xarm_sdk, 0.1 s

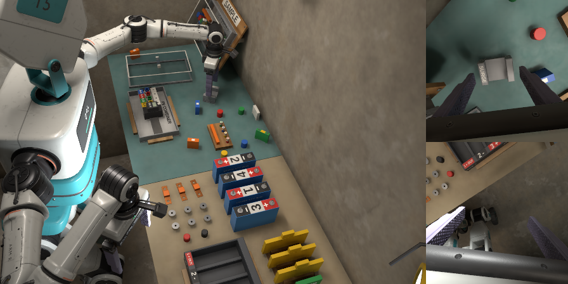R 289 -330 268, 0 0 -100, -42 -91 0, 128. L 532 510 68, 0 0 -100, -30 -95 0, 90. Base. Camera 421 -806 1187, 7 66 -75, 100 -4 6
right.set_servo_cartesian([289.4, -330.2, 267.5, 179.9, 0.0, -25.0])
right.set_gripper_position(850)
left.set_servo_cartesian([532.3, 510.4, 67.6, 179.9, 0.1, -17.3])
left.set_gripper_position(598)
base.move(0.0, 0.0, 0.0)

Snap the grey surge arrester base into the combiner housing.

left.set_servo_cartesian([532.1, 512.6, 47.6, 180.3, 0.1, -17.2])
base.move(0.2, 0.0, 0.0)
